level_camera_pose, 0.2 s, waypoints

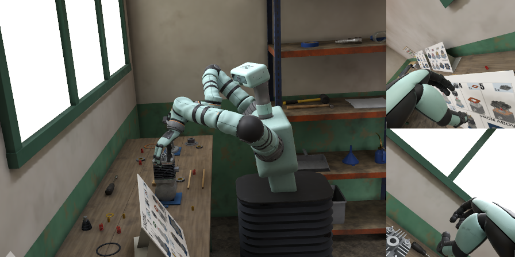R -122 544 1948, -58 80 -11, -81 -58 8, 12, tips 14 22 91, 15 57 91, 5 36 62. L -142 556 1502, -9 100 -1, 54 6 84, 44, tips 13 -10 105, 18 -67 105, 4 -68 105. Base. Camera 886, -2 28 96, 100 7 0
R470636737442580489419442508012t500500500i500500500m500500500 L464639625491600499554506584044t500500500i500500500m500500500 B500500500

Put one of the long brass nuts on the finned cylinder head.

R473644729451586489414450496012m499500500
